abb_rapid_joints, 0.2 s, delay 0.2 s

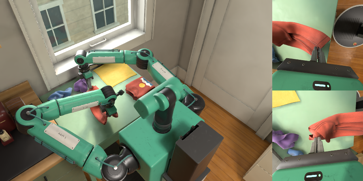R joints 98 7 -93 60 108 -98 -29, 665 10 908, -21 3 -98, -97 12 21, 1. L joints 111 26 -100 129 -86 79 4, 413 46 896, 17 -2 -99, -98 14 -17, 4. Torso joints 489. Base. Camera -249 412 1912, 51 -44 -74, -65 -76 1
T_ROB_R: MoveAbsJ [97.5,7.2,-93.1,60.5,108.1,-97.5,-28.7], vmax, fine, tool0;
T_ROB_R: g_MoveTo 1.4;
T_ROB_L: MoveAbsJ [110.9,26.3,-100.3,129.1,-85.9,78.7,3.7], vmax, fine, tool0;
T_ROB_L: g_MoveTo 4.1;
Set_torso [488.5];
Set_base [0.0,0.0,0.0];

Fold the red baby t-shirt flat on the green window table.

T_ROB_R: MoveAbsJ [99.2,14.2,-91.7,67.3,109.2,-98.3,-21.3], vmax, fine, tool0;
T_ROB_R: g_MoveTo 0.0;
T_ROB_L: MoveAbsJ [111.8,25.0,-98.9,127.2,-84.2,78.4,-3.9], vmax, fine, tool0;
T_ROB_L: g_MoveTo 0.0;
